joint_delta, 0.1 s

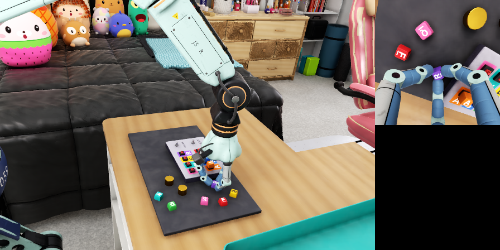R joints 13 50 81 3 41 -104, 540 -133 25, -1 0 -100, 3 100 0, 14, tips 0 -16 146, 13 7 145, -13 8 145. Torso joints 243. Base. Camera 240 -656 517, 33 81 -49, 94 -34 7

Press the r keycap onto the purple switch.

R500485506500509548486t500508496i492496496m509494495
